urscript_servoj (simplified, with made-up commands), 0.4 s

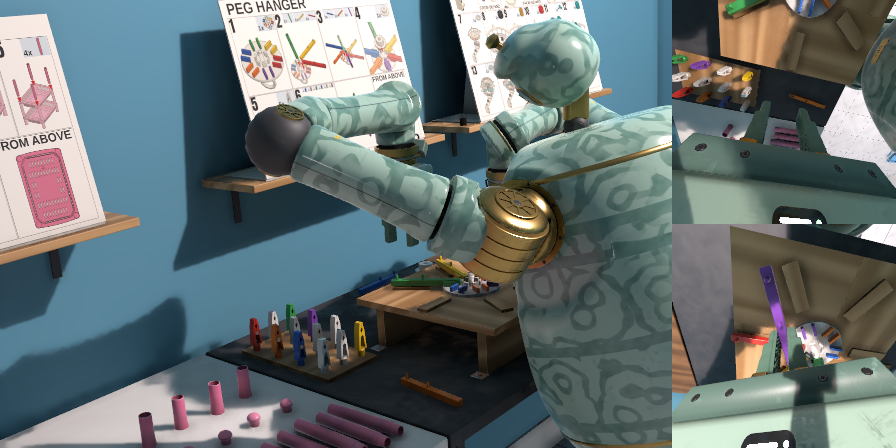R joints 119 38 -89 140 138 -107 -67, 347 -124 152, 1 -1 -100, -39 92 -1, 11. L joints 138 36 -96 124 152 -105 29, 394 116 233, 1 0 -100, -100 2 -1, 36. Torso joints 185. Base. Camera -502 1168 610, 68 -69 -24, -72 -69 -9
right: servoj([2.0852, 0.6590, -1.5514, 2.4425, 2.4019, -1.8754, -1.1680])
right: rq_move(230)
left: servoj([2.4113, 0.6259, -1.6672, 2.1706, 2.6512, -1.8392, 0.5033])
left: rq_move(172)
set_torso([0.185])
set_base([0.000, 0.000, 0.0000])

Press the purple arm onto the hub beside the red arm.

right: servoj([2.0622, 0.5303, -1.5369, 2.4246, 2.3671, -1.8416, -1.1592])
right: rq_move(255)
left: servoj([2.4106, 0.6272, -1.6667, 2.1714, 2.6502, -1.8384, 0.5028])
